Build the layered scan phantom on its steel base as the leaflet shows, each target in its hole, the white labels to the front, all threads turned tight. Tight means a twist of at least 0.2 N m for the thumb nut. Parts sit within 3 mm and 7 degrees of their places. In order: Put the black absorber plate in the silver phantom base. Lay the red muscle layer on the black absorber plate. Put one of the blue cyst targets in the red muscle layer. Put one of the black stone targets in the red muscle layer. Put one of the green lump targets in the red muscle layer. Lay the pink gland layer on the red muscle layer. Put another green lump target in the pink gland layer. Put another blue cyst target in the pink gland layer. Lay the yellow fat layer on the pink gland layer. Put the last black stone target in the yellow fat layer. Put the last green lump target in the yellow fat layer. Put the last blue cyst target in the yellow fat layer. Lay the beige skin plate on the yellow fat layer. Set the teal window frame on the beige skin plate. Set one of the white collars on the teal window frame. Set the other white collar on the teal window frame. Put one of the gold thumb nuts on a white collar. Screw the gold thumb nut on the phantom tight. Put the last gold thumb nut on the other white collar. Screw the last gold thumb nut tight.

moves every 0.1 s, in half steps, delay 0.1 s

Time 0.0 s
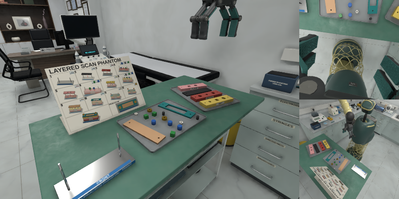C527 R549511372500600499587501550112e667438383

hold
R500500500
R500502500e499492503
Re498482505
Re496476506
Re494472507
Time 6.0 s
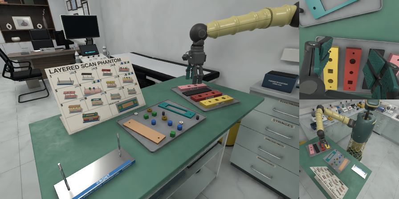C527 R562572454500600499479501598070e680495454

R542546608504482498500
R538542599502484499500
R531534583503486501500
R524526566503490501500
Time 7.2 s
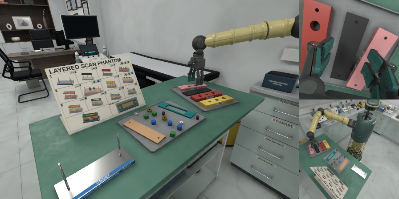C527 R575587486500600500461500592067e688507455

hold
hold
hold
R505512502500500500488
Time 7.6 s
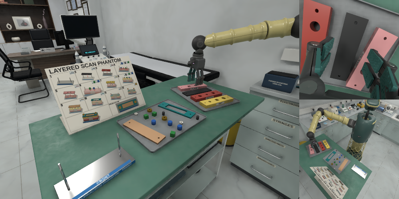C527 R574586486500600500461500592067e688506455

R513526505500500500471
R521538509
R525544509501500502476e522532500
R523544508e522532500
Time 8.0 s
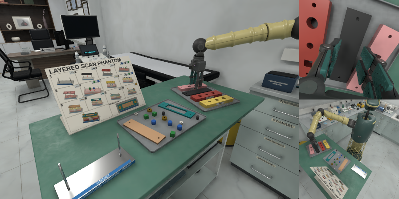C527 R577592487500600500461500592038e689509455

R515536505500498500500
R507526501
R501518497500500500500
R498508496
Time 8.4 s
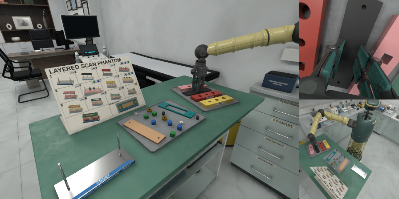C527 R581600489500600500461500592030e692513455

hold
hold
hold
hold
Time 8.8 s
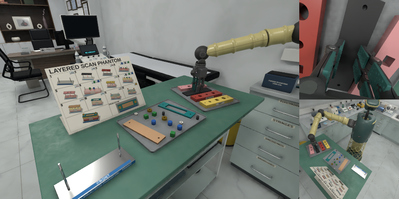C527 R580601488500600500461500592030e692513455

hold
R500500500
hold
hold
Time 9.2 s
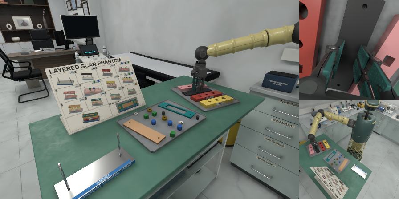C527 R581601489500600500461500592030e692513455

hold
R502502499
hold
R499504498
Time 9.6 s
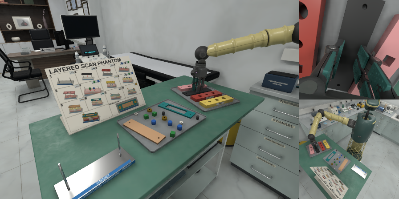C527 R581601489500600500461500592030e692513455

R499504498
hold
R501502497
R503502492
R505504487
R506504484
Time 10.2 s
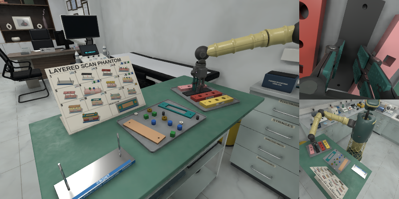C527 R581601488500600500461500592030e692514455

R505502487
R502502490
hold
R501502497
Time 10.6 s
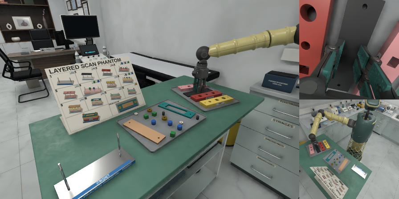C527 R582601486500600500461500592030e694515455

hold
R499498498500500500503
R500490500
R503482501502500499518
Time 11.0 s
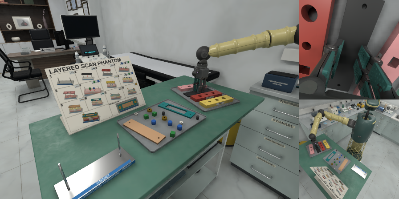C527 R582601485500600499461500592033e694515455

R513478505
R524478510502500499517
R524482510
R518486507
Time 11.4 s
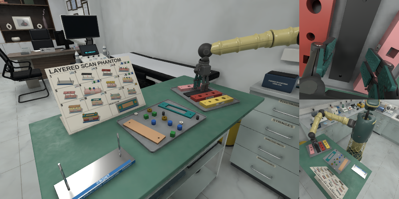C527 R585597487500600501461499592061e698516454

R510492502
R502496499499500498500
hold
hold
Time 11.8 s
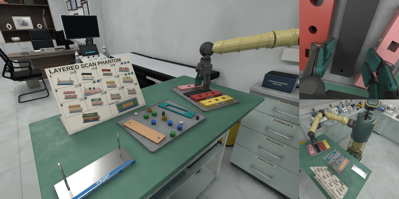C527 R587596488500600500461500592061e700518453

hold
hold
hold
R502498499
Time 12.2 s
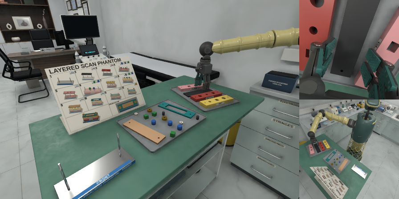C527 R587596488500600500461500592061e700518453

hold
hold
hold
R498512496500498500500
R498524496
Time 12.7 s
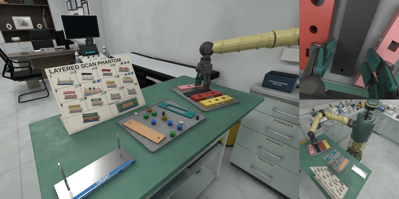C527 R587596488500600500461500592061e700518453

R499528498
R499524498
R499520498
R499514498
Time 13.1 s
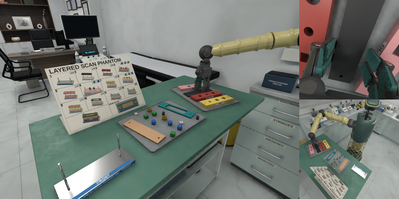C527 R587601488500600500460500592061e699518453

R499508498
hold
hold
R499498498501498502482
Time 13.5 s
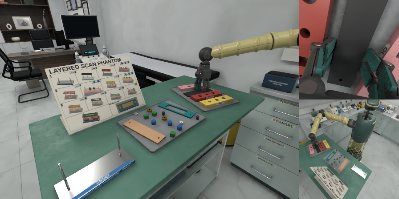C527 R587603488500600500460500592061e698518454

R499498498
R499498498500500500500
hold
hold
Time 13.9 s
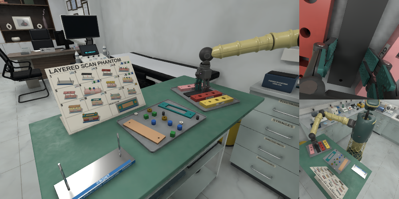C527 R587603488500600500460500591055e699518453

hold
R501476497
R493454490
R472446460500498500500
